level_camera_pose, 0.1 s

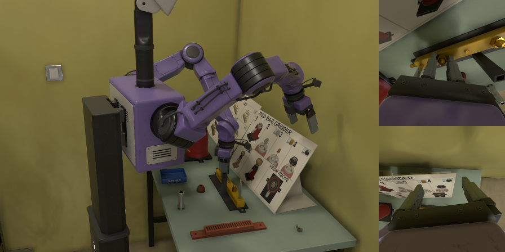R 419 481 1272, 39 90 20, 45 0 -89, 94. L 161 761 1420, 0 100 0, -30 0 -96, 27. Base. Camera 814, 1 36 93, 100 -1 0
R605620568539590520545500411094 L540690605500600500470500404027 B500500500

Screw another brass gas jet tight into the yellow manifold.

L540690605500600500528500404027
